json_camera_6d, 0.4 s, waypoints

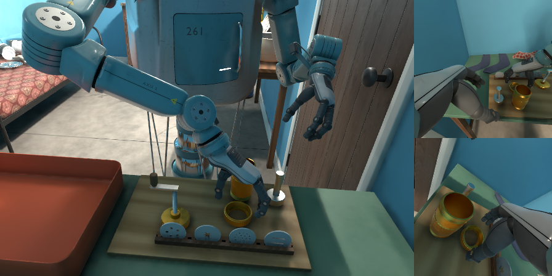R 71 141 624, -3 86 50, 89 25 -38, 81, tips 15 -1 125, 21 95 126, 4 95 125. L 223 -31 687, -56 79 24, -35 -48 80, 74, tips 15 -2 125, 21 -91 126, 4 -92 125. Base. Camera 490, 3 -86 -51
{"right": {"position": [0.071, 0.141, 0.624], "rotation": [0.452, -0.434, 0.779, 0.891, 0.254, -0.376], "gripper": 0.081, "thumb": [0.015, -0.001, 0.125], "index": [0.021, 0.095, 0.126], "middle": [0.004, 0.095, 0.125]}, "left": {"position": [0.223, -0.031, 0.687], "rotation": [-0.752, -0.366, -0.549, -0.350, -0.484, 0.802], "gripper": 0.074, "thumb": [0.015, -0.002, 0.125], "index": [0.021, -0.091, 0.126], "middle": [0.004, -0.092, 0.125]}, "base": [0.000, 0.000, 0.000]}

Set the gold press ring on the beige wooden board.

{"right": {"position": [0.070, 0.163, 0.638], "rotation": [0.452, -0.435, 0.779, 0.892, 0.254, -0.375], "gripper": 0.082, "thumb": [0.015, -0.001, 0.125], "index": [0.021, 0.095, 0.126], "middle": [0.004, 0.095, 0.125]}, "left": {"position": [0.223, -0.031, 0.687], "rotation": [-0.752, -0.366, -0.548, -0.350, -0.484, 0.802], "gripper": 0.074, "thumb": [0.015, -0.002, 0.125], "index": [0.021, -0.091, 0.126], "middle": [0.004, -0.092, 0.125]}, "base": [0.000, 0.000, 0.000]}
